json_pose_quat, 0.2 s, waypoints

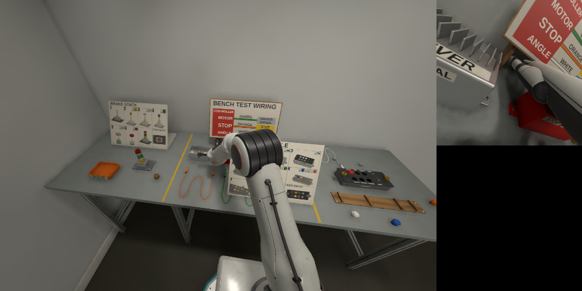R 760 234 830, 28 -7 -96, 95 -15 28, 41, tips 78 148 105, 38 204 138, 6 217 144, -25 206 138, -57 175 120. Base. Head 8 41. Camera 26 169 1578, 75 11 -66, 14 -99 0
{"arm": {"position": [0.760, 0.234, 0.830], "rotation": [0.116, 0.755, 0.640, 0.085], "gripper": 0.041, "thumb": [0.078, 0.148, 0.105], "index": [0.038, 0.204, 0.138], "middle": [0.006, 0.217, 0.144], "ring": [-0.025, 0.206, 0.138], "little": [-0.057, 0.175, 0.120]}, "base": [0.000, 0.000, 0.000], "head": [0.141, 0.715]}

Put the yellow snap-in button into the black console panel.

{"arm": {"position": [0.765, 0.233, 0.829], "rotation": [0.117, 0.755, 0.640, 0.084], "gripper": 0.042, "thumb": [0.079, 0.147, 0.105], "index": [0.039, 0.204, 0.138], "middle": [0.006, 0.217, 0.145], "ring": [-0.026, 0.205, 0.138]}, "head": [0.139, 0.715]}
